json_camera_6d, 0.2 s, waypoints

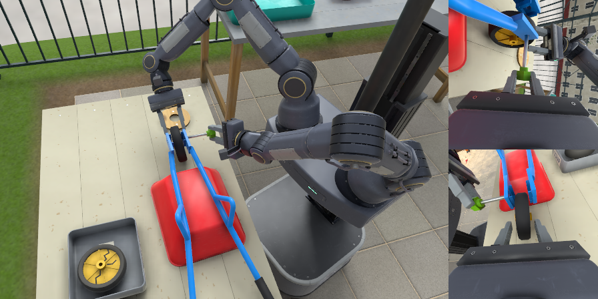R -162 -68 1126, 27 96 -2, -96 27 -10, 48. L -35 -53 1090, -66 -22 72, -10 -92 -38, 26. Base. Camera 1652, 6 -63 -78
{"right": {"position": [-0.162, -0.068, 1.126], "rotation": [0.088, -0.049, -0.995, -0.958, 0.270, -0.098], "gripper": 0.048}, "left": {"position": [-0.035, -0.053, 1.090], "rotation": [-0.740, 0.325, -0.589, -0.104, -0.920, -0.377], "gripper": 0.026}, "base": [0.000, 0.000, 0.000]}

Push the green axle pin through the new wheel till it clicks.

{"right": {"position": [-0.162, -0.067, 1.126], "rotation": [0.088, -0.048, -0.995, -0.958, 0.269, -0.098], "gripper": 0.008}, "left": {"position": [-0.035, -0.053, 1.090], "rotation": [-0.740, 0.325, -0.589, -0.104, -0.920, -0.377], "gripper": 0.000}, "base": [0.000, 0.000, 0.000]}
